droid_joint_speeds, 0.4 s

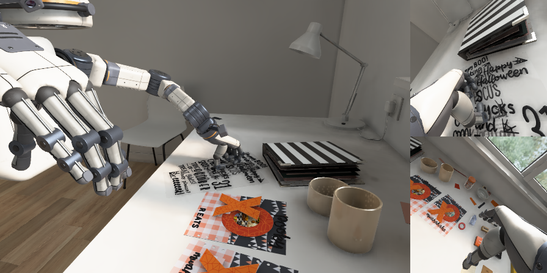R joints 92 75 -59 124 -98 92 -133, 400 -250 1021, 0 1 -100, 100 0 0, 96, tips 15 -12 123, 21 106 124, 4 106 125, -13 107 122, -28 104 102. L joints 62 57 -82 102 34 -82 101, 476 299 748, 1 0 -100, -68 -73 -1, 17, tips 16 -24 106, 17 -70 107, 6 -44 74, -10 -40 66, -21 -39 60. Torso joints 478. Camera 595 -440 1132, -24 91 -34, 97 25 -3

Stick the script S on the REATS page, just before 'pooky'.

[0.00, 0.00, 0.00, 0.00, 0.00, 0.00, 0.00, 0.00, 0.000, 0.000, 0.000, 0.000, 0.000, 0.000, 0.000, 0.000, 0.000, 0.000, 0.000, 0.000, 0.000, 0.000, 0.000, 0.01, 0.01, 0.01, 0.02, 0.01, -0.02, -0.01, 0.81, 0.000, 0.000, 0.000, 0.000, 0.000, 0.000, 0.000, 0.000, 0.000, 0.000, 0.000, 0.000, 0.000, 0.000, 0.000, 0.000]
